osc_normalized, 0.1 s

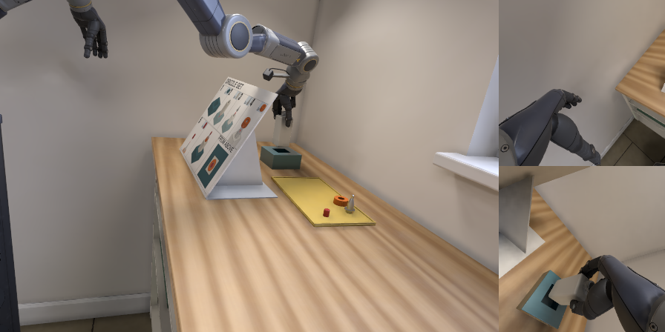R 681 -326 989, 15 -14 -98, 68 73 0, 41, tips 15 17 124, 24 73 125, 6 73 125, -10 43 56, -22 42 51. L 387 199 1131, 0 0 -100, -91 -42 0, 96, tips 15 12 123, 21 -106 124, 4 -106 125, -13 -107 122, -28 -104 102. Base. Camera -421 -699 1184, 88 38 -30, 43 -90 12

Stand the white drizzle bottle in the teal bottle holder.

[-0.002, -0.001, -0.012, 0.000, 0.000, 0.000, 0.46, 0.000, 0.000, 0.000, 0.000, 0.000, 0.000, 0.000, 0.000, 0.000, 0.000, 0.000, 0.000, 0.000, 0.000, 0.000, 0.000, 0.000, 0.000, 0.000, 0.000, 0.000, -1.00, 0.000, 0.000, 0.000, 0.000, 0.000, 0.000, 0.000, 0.000, 0.000, 0.000, 0.000, 0.000, 0.000, 0.000, 0.000, 0.000, 0.000, 0.000]
